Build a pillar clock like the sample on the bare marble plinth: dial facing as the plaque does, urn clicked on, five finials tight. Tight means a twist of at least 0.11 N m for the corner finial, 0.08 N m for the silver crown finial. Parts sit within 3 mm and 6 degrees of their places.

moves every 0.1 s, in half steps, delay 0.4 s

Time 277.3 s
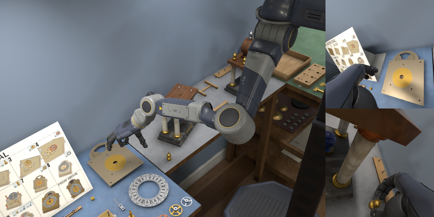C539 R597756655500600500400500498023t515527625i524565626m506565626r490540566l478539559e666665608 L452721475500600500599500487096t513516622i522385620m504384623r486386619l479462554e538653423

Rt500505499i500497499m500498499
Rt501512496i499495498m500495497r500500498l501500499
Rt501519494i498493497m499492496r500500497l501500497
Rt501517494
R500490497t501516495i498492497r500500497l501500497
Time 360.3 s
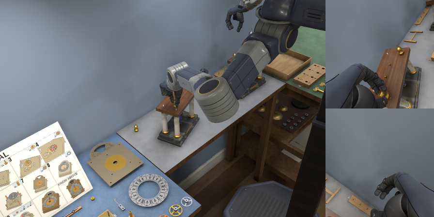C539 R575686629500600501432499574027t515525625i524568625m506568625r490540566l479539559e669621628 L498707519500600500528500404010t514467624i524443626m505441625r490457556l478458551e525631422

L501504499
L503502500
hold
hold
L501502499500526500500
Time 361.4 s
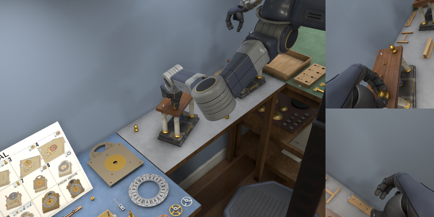C539 R575686629500600501432499574027t515525625i524568625m506568625r490540566l479539559e669621628 L499709519500600500510500400010t515467624i524443626m505442625r490457556l478458551e522631424

L501502499500606500500i497510496e440494589
L501502499500606500500
L501500499500606500500e449480600
L501500499499606501500e455470602
L501500499499606501500e465468598
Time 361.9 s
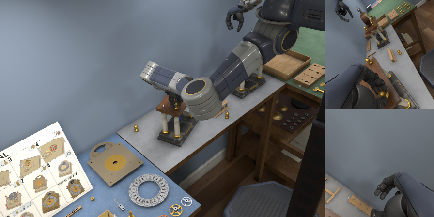C539 R575686629500600501432499574027t515525625i524568625m506568625r490540566l479539559e669621628 L498709518500600500434500425009t515466624i525443626m505441625r490457556l478458551e515639437

L501500499499606501500
L500500500499602501500e482474581
L500500500499594501500t500482494
L501500499499572501500
L501500499499536501500
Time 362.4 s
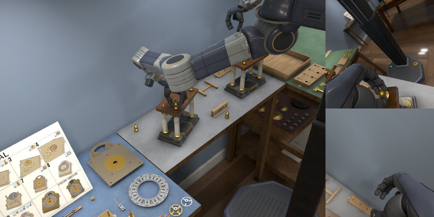C539 R575686629500600501432499574027t515525625i524568625m506568625r490540566l479539559e669621628 L498709518500600501401500515009t515466624i525443626m505441625r490457556l478458551e502633461

hold
Lt500485495i497510497m501507497
L501500499500500500500t500487496i498509497m501506497
L501500499500496500500t500493498i499505498m500503498
L500500500500484500500t500499500i500501500m499501500
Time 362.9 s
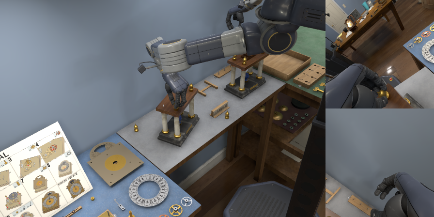C539 R575686629500600501432500574027t515525625i524568625m506568625r490540566l479539559e669621628 L498709519500600501435499576009t515466624i525443626m505441625r490457556l478458551e500628474

L500500500500460500500t500501500i500499500m499499500e502508486
L501500499500428500500t500503500i500497500m500498500
L501500499501404499500t500504500i500496500m500497500e510518442
L503500497501398499500t500505500i500493499m500496500r500501502l500501501
L501498496500398500500t500502500i499495499m500497500r500502503l500501504e522522420
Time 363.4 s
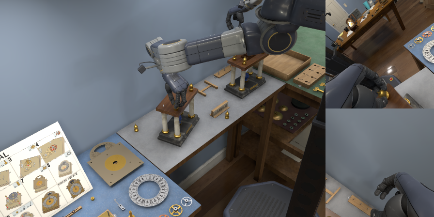C539 R575686629500600501432499574027t515525625i524568625m506568625r490540566l479539559e669621628 L498709519500600500431500573011t515467625i525442626m506440625r490457556l478458551e500629474

L503498497500396500500r500502507l501502506
L503498497500396500500i499500500m501500500r500500504e538518408
L503500497501398501500r500500503l500500502e544510408
L503500497501398501500r500500502l500500502
L503498497500396500500l501501502e556502415
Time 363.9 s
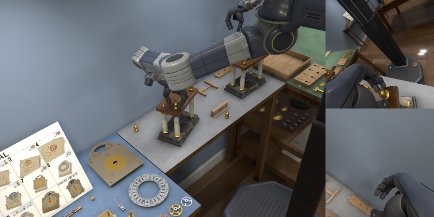C539 R575686629500600501432500574027t515525625i524568625m506568625r490540566l479539559e669621628 L498709519500600500400500496022t515472625i525435626m505435626r490458558l478459552e503634458

L503498497501402499500r500500502l501501503
L503500497501414501500r500500502e537480447
L503500500500420500500e514452467
L503498500500430500500r500501501
L504500498500440500500r500501501e507476487
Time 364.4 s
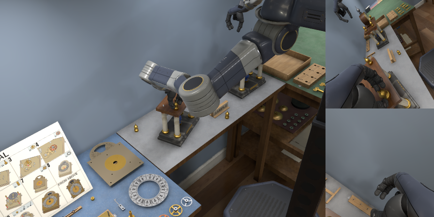C539 R575686629500600501432500574027t515525625i524568625m506568625r490540566l479539559e669621628 L498709518500600500449500414021t515471625i524435626m506435626r490459563l478461558e516637433

L506500500501444499500e525524482
L504498501503444500500e539560481
L503498500500438500500
L501498499499430501500
L499500499499424501500
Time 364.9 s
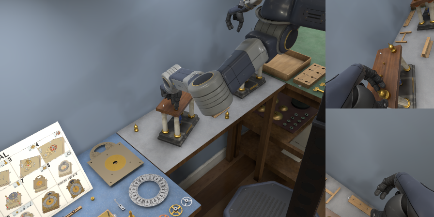C539 R575686629500600501432500574027t515525625i524568625m506568625r490540566l479539559e669621628 L498710518500600499518499402021t515471625i524435626m506435626r490460566l479461560e521628424

L497500500499412501500
L497500500499402501500
L500498500499404501500
L504500498499420499500
L504502496499454499500
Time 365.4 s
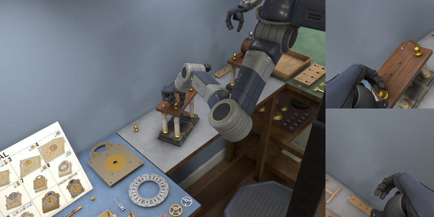C539 R575686629500600501432499574027t515525625i524568625m506568625r490540566l479539559e669621628 L499709519501600501572500430021t515471625i524435626m506435626r490460566l479461560e536653423

hold
L501502496497498500500
hold
hold
hold
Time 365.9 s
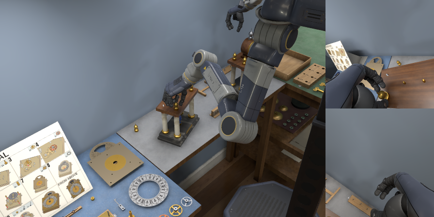C539 R575686630500600501432500574027t515525625i524568625m506568625r490540566l479539559e669621628 L498709519500600502600500497021t515471625i524435626m506435626r490460566l479461560e545676442

Lt500498500i500501500m500502500
L503500497500502500500t501497499m500502499e493494496
L503500497500506500500t501492498i499504499m500504498r500500499l500499499e494490492
L503500497500514500500t500497499i500502499m500501499r500500499l500499500
L503500497500526500500t500493498i499504499m500503499l500500499
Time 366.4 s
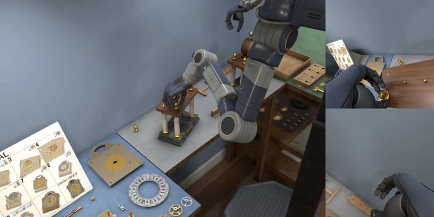C539 R575686629500600501432500574027t515525625i524568625m506568625r490540566l479539559e669621628 L498709519500600501600500498021t515471625i524435626m506435626r490460566l479461560e545676443

L500498497500556500500t501489497i499505499m499506499r500500497l500500497
L500500497500586500500t501487496i499506499m499507498l501500497
L501500496500602500500t501487496r500500497e455384416
L503500497501602499500t500486496r500500497l501499498
L500500497501582499500m500506497l501499498
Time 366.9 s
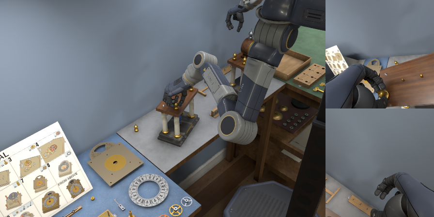C539 R575686629500600501432499574027t515525625i524568625m506568625r490540566l479539559e669621628 L499709519500600500598500481013t515467623i523439625m506438624r490460565l479461559e544673439

L500498500503562500500t499488496i499505498r500500497l500500498
L500498500503554500500t499489496r500499497l500500498
L500498500500552500500t498490496i499504498m501505498l500500498
L499498499500552500500t498490497i500503499r500499498l500499498
L499498499501552501500t498489497i500504499m500506498r500499498l500499498e492510512
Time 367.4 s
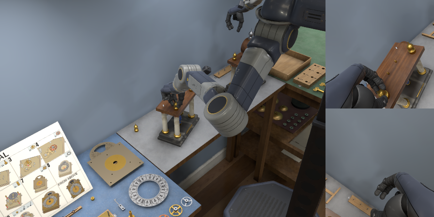C539 R574686629500600501432499574027t515525625i524568625m506568625r490540566l479539559e669621628 L499709518500600500551499414011t517465624i523440625m505440624r490460561l479460555e531644422

L500498500501552501500t498488496e513560504
L500498500501556499500t498487496r500499499l500499499e510572512
L500500500501576499500t498488496r499499499
L499500501500596500500t498490497
L500498503500604500500t498492497i499503499m500505498r500499499e442506578
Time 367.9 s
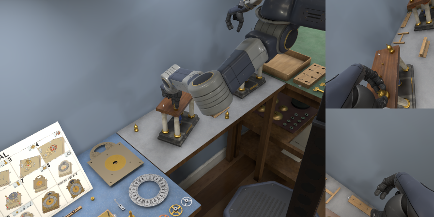C539 R575686629500600501432500574027t515525625i524568625m506568625r490540566l479539559e669621628 L499709518500600500504500400011t516466624i524440625m506439624r490459557l478459552e521627425

L501498501500604500500t497493498
L501498501500604500500i499502499r500499500e442490596
L501498501500604500500
L501498501499606501500m501504498e455480602
L503498503497606500500e462466601
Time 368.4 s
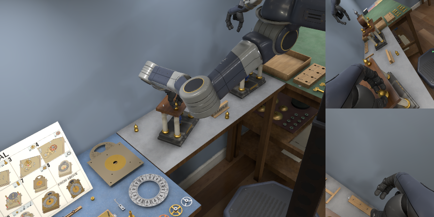C539 R574686629500600501432499574027t515525625i524568625m506568625r490540566l479539559e669621628 L498709518500600501430500429011t516466624i524440625m506439625r490457556l478458551e515638436

L504498501497604500500m500505498e471466593
L504498501499602501500
L504498501499596501500t497492497i499504499e489480568
L506498500497580500500m500506498
L504498498497546500500
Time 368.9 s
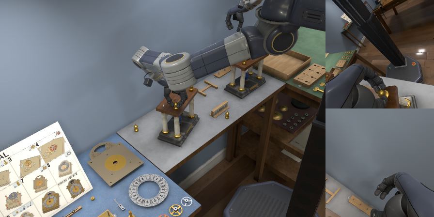C539 R574686629500600501432500574027t515525625i524568625m506568625r490540566l479539559e669621628 L498709518500600501402500519012t516466624i524439625m507439625r490457556l478458551e503633460

Lt497491497
hold
Lt498493498i500502499m500505498
L504498498500498500500t498496499i500501500m500503499
L504498498500488500500t500499500i500501500m500501500
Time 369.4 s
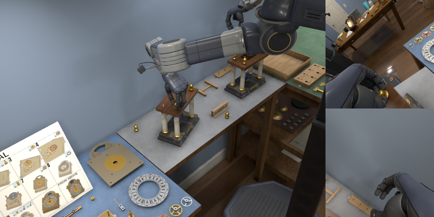C539 R575686629500600501432500574027t515525625i524568625m506568625r490540566l479539559e669621628 L498709519500600501434500576011t515466624i523440625m506439625r490457556l478458551e500628474

L503498500500470500500t500501500i500499500m500499500
L501500499500438500500t500502500i500498500m500498500e504512471
L503500497500410500500
L501500496500398500500e514520431
L501500496500396500500
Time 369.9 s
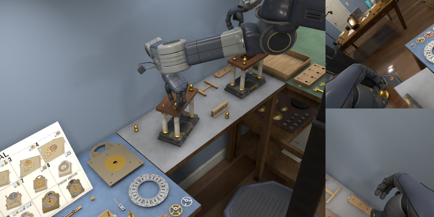C539 R575686629500600501432500574027t515525625i524568625m506568625r490540566l479539559e669621628 L498709519500600500429500571013t515467624i524440625m506439625r490457556l478458551e500628474

L501500496501396499500e526520415
L501498496503398500500
L501498496501398501500e543516409
L503498497500396500500
L503500497500396500500e553500416
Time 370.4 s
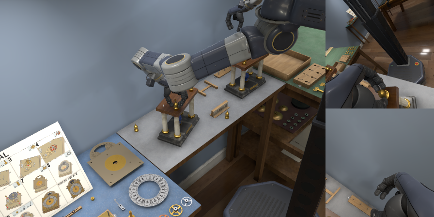C539 R575686629500600501432500574027t515525625i524568625m506568625r490540566l479539559e669621628 L498710519500600500400500491017t515469624i524438625m506437625r490457556l478458551e503633459

L504500498500400500500
L503498500500410500500
L501498499501418501500e521460462
L501500499501426501500m500499500r500502502l500501502e499434480
L503500500501438499500t500501500i500499500r500502503l500502504e498458490
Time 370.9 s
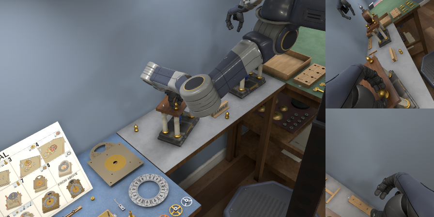C539 R575686629500600501432500574027t515525625i524568625m506568625r490540566l479539559e669621628 L498710518500600500453500412017t515469624i524437625m506437625r490457556l478458551e515636434

L504498501501446499500e516510485
L503498500500448500500r500500502l501500502e535552480
L503498500500442500500t500501500r500500503l501500502
L501500499500430500500i500499500r500500504
L500500497499422501500l500500502
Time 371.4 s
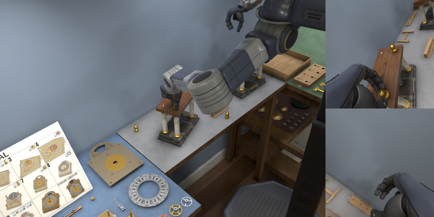C539 R575686629500600501432500574027t515525625i524568625m506568625r490540566l479539559e669621628 L498710518501600500521500402018t515469624i524437625m506436625r490459558l478460554e521626425

L499498499499412501500l500500502
L499498501499404501500t500501500r500500502
L500500500499404501500r500500502l500500502
L501500499497412500500e515580593
L503502497497444500500r500501501
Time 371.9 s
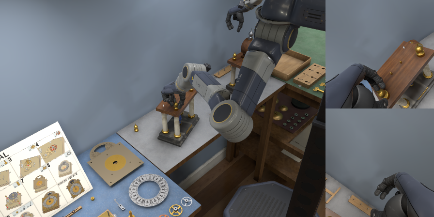C539 R575686629500600501432499574027t515525625i524568625m506568625r490540566l479539559e669621628 L499710518501600501575500434019t515470624i524436625m506436625r490459563l478460557e535651423

L503502497497478500500r500501501l501501501
hold
Lr500500501
hold
hold
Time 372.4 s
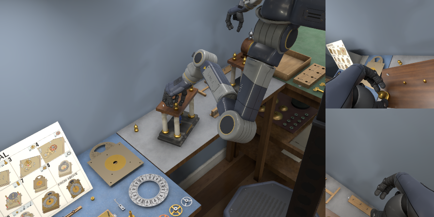C539 R575686630500600501432500574027t515525625i524568625m506568625r490540566l479539559e669621628 L498709519500600501600500499020t515471624i524436625m506436625r490459565l478460559e544675442

hold
L501502499
hold
hold
L503498497500502500500t500498500i500501500m500502500
L503496497500506500500i499500500m500501500
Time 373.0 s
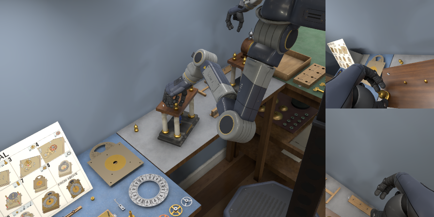C539 R575686629500600501432500574027t515525625i524568625m506568625r490540566l479539559e669621628 L498709519500600500600500499020t515471624i524436625m506436625r490460566l479461560e544675443

L503496497500512500500t501493499i499502500m500503499r500500498l500500499
L501498499501524499500t501500500i500499500m500501500r500501500l501500500
L500500497500558500500t501495499i500502500m500503499r500500499l500500499
L500500497501588501500t501490497i500505499m500505498r500500497l500500498e475412412
L503500494501602499500t501486496i499507498m500506498l500500497
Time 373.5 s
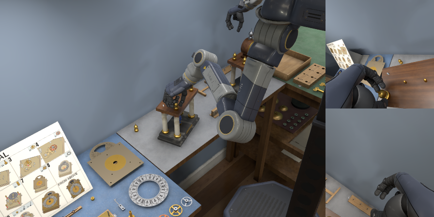C539 R575686629500600501432500574027t515525625i524568625m506568625r490540566l479539559e669621628 L498709518500600500600500497018t515470624i524436625m506437625r490460566l479461560e544675442

L501500496501600499500r500500497
L500498497503582500500i499505498m500507497r500500497l501499498
L500498497503564500500l501499498
L501498499501556501500t499489496r500500497l501499498
L501498499500552500500l500500498
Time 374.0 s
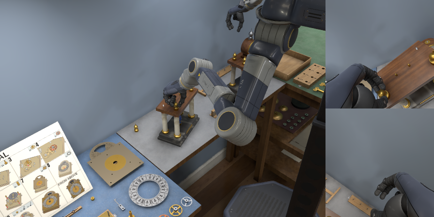C539 R575686629500600501432499574027t515525625i524568625m506568625r490540566l479539559e669621628 L499709518500600499580499440012t517466623i523439625m506439624r490460563l479461557e538657426

L500498497500550500500r500499497l500500498
L499498499501550501500e491504510
L499498499501550501500t498489497l500499498e513558501
L500498497501554499500e514574508
L500498497500574500500r499499499
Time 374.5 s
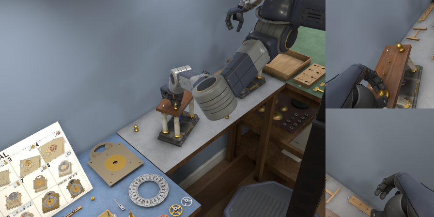C539 R574686629500600501432500574027t515525625i524568625m506568625r490540566l479539559e669621628 L499710518500600500529500404011t517465623i523439624m507439624r490460559l479460554e522627423

L500498500500594500500
L500498500500602500500e445512575
L500498500500604500500m499508497r500498499l500499499
L503498500500604500500e442490593
L503498500500604500500
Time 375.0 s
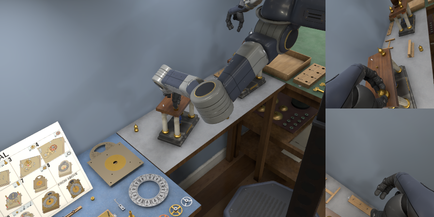C539 R575686629500600501432499574027t515525625i524568625m506568625r490540566l479539559e669621628 L498709518500600500474500403011t517465624i523439624m507439625r490459557l478459552e521636427

L503498500499606501500e455480600
L503498500497606500500e459466604
L503498500497604500500
L504498498499602501500e482476579
L504498498499596501500t497490496i500504499
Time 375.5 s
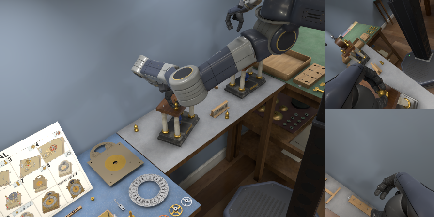C539 R574686629500600501432500574027t515525625i524568625m506568625r490540566l479539559e669621628 L498709518500600501406500467011t517465624i523439624m506439625r490457556l478458551e507636449

L504498498499584501500e492480553
L503496497499550501500
hold
L503498497
Lt498487496i499504499
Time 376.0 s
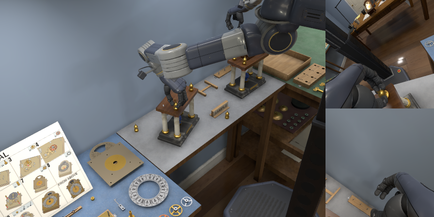C539 R575686630500600501432500574027t515525625i524568625m506568625r490540566l479539559e669621628 L498710519500600501419499558011t516466624i523439624m506439624r490457556l478458551e500629471

hold
hold
L506496497
L506496497500502500500t499489496
Li500502500m500506498
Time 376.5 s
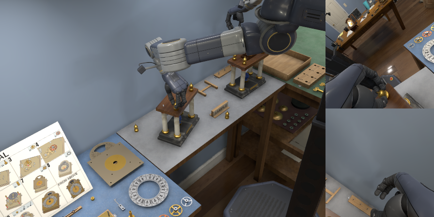C539 R575686629500600501432500574027t515525625i524568625m506568625r490540566l479539559e669621628 L498710519500600501433499575011t515466624i524440624m506440625r490457556l478458551e500627474

Lt499490497
hold
Lt498491497i499501499m500505498
L503496497500494500500t499495499m500502499
L503496497500482500500t500499500i500499500m500499500
L503498497500456500500t500501500i501499501m500498500
L503498497500424500500t500502500i501497501m500497500e505516462
L501498496500404500500i500498500m500498500
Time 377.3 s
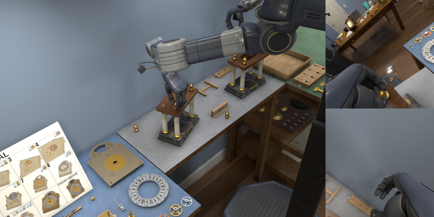C539 R575686629500600501432500574027t515525625i524568625m506568625r490540566l479539559e669621628 L498709518500600501434499575012t515467624i524441625m506440625r490457556l478458551e500627474

L500500494500398500500e518518424
L500500494501396499500
L501500496501396499500m500499500r500501501l500501501e532520412
L501500499500396500500i500499500r500500503
L501498499501396501500l500501501e547510407
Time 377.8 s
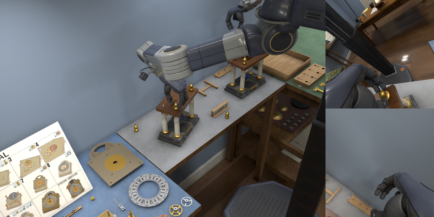C539 R575686630500600501432500574027t515525625i524568625m506568625r490540566l479539559e669621628 L498709518500600500405500531018t515470624i524438625m506437625r490457556l478458551e501631465

L504498498501396501500r500500502l500500501
L504498498500396500500r500500502l501500501e555498420
L503500500500404500500t500501500l501500501
L501500499501416501500r500500502l501502503e533474452
L501500499501424501500i500499500r500500502e510446471
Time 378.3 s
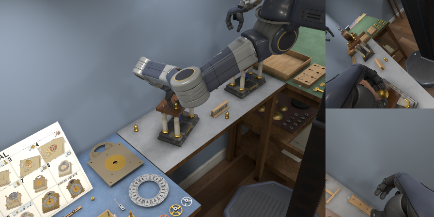C539 R575686629500600501432500574027t515525625i524568625m506568625r490540566l479539559e669621628 L498709518500600500422500437018t515470624i524437625m506436625r490457558l478459552e511635441

L501498499500434500500l501502503
L504498498500444500500r500501501l500500502e498464493
L506498500501448499500r500501501e521520484
L506500500501448499500r500501501l500500501
L501500499500442500500r500501501l500500502e553596484
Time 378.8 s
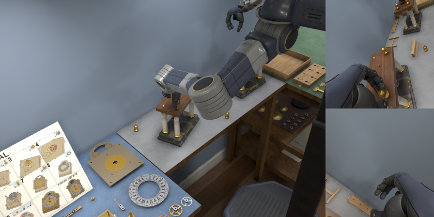C539 R575686629500600501432499574027t515525625i524568625m506568625r490540566l479539559e669621628 L498709518500600500498500400020t515471624i524436625m506436625r490457561l479461555e521629425

L500498500499432501500r500500502
L499498499499422501500r500501502
L499498499499412501500
L500498500499402501500r500501501l501500501
L500500500499404501500r500501501e526602589
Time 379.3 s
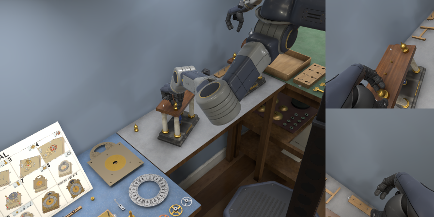C539 R575686629500600501432500574027t515525625i524568625m506568625r490540566l479539559e669621628 L499709518501600500548500412020t515471624i524435625m506436625r490458563l478461557e528637421

L500500500497414500500
L503502497497446500500r500500501
hold
hold
hold
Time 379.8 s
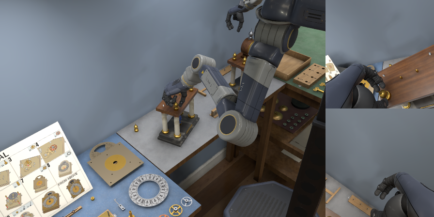C539 R575686629500600501432500574027t515525625i524568625m506568625r490540566l479539559e669621628 L498709518500600502597500477020t515471624i524435625m506436625r490460565l479461559e542669435

hold
hold
L500502500
L500502500
hold
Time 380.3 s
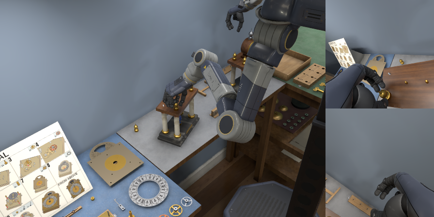C539 R575686629500600501432499574027t515525625i524568625m506568625r490540566l479539559e669621628 L499709518500600501600500501020t515471624i524435625m506436625r490460566l479461559e543675443

hold
L501500499t500497500i500502500m501503500
L503500500500504500500i500504500
L503500500500512500500t500499500i500501500m501500500
L501498499500526500500t500495499i500501500m500502500r500500499
L500498497500558500500t501489497i499503499m499505498r500500497l500500498
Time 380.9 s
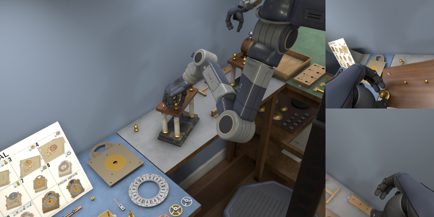C539 R575686629500600501432500574027t515525625i524568625m506568625r490540566l479539559e669621628 L498709518500600500600500500020t515471624i524435625m506436625r490460566l479461559e543675443

L500500497500588500500t502484495i499506498m499508497e474412411
L501500496501602499500t501485495r500500497l501500497
L501500496501600499500r500500497
L500498497503582500500t499487496r500500497l501499497
L499498499503562500500i499505499r500500497e439384490
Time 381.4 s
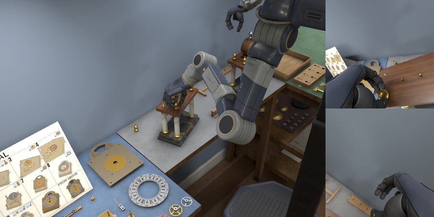C539 R575686630500600501432500574027t515525625i524568625m506568625r490540566l479539559e669621628 L499710519500600500597500476014t515467624i524438625m506439625r490460565l479461559e542670436

L500498500503554500500t498488496r500500497l500500498
L499498499500552500500l500500498e449414521
L499498499500550500500t498489496i499504499m500506498r500499498l500500498e472458515
L499498499501548501500t498490497i500503499m500505498l500499498
L499498499501550501500t497491497r499499498e506540505
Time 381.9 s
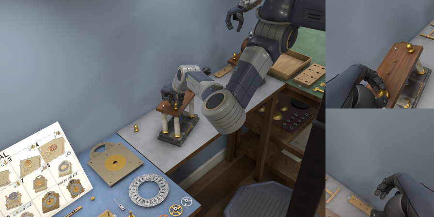C539 R574686629500600501432500574027t515525625i524568625m506568625r490540566l479539559e669621628 L499710518500600500549500413011t517465624i523440624m506439625r490460560l479460555e528638421

L497498500500552500500t497493498i500502499m500504499r499499499l500499499e513568507
L499498499500568500500l500499499e501570525
L500498500500590500500t496494498r500499499
L499500501500602500500r500499499
L499500501500606500500t497495498m500504498r500499499e438496582
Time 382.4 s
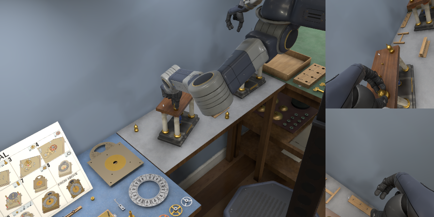C539 R575686629500600501432499574027t515525625i524568625m506568625r490540566l479539559e669621628 L499710518500600500503500400011t517465624i524440625m506439625r490459557l479460552e522630424

L501498501500606500500
L501498501499606499500t497493498e445484599
L501498501499606499500t498490497i499503499m500505498
L501498501500604500500t498488496i499504499m500506497e458470602
L504498501499604501500
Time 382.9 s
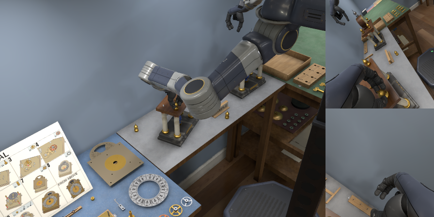C539 R575686629500600501432499574027t515525625i524568625m506568625r490540566l479539559e669621628 L498710518499600501429500430012t516466624i524439624m506439625r490458556l478459551e514639438

L504498501499604501500t498489497e477470587
L504496501497598500500
L504496501497588500500
L504498498500558500500t498491497m500506498r500499500
L504498498500524500500t498493497i499503499m500505499
